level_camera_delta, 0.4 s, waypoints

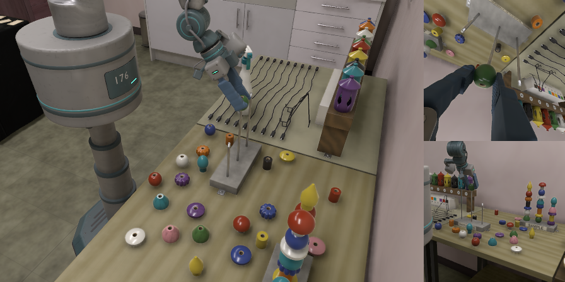R 93 476 792, 56 82 -13, 23 0 97, 39. Base. Camera 731, 0 62 78, 100 0 0

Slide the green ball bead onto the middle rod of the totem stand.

R500635500500500500490 B500500500
